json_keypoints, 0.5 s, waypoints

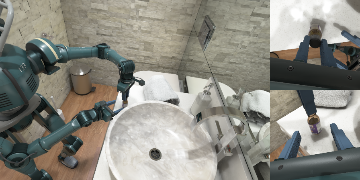R 433 300 920, 28 92 -26, 95 -30 -1, 64. L 447 359 952, 1 0 -100, 0 -100 0, 23. Camera 749 -205 1608, -29 67 -68, 87 48 9
{"right": {"points": [398.4, 189.3, 950.8, 392.5, 312.5, 920.0, 472.5, 287.6, 919.3]}, "left": {"points": [445.6, 358.7, 1071.6, 446.7, 337.3, 951.6, 446.9, 380.3, 951.6]}}

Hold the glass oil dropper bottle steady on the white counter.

{"right": {"points": [398.5, 189.1, 950.8, 392.6, 312.3, 920.0, 472.6, 287.5, 919.4]}, "left": {"points": [446.6, 354.0, 1063.6, 447.7, 343.9, 943.6, 447.8, 363.9, 943.6]}}
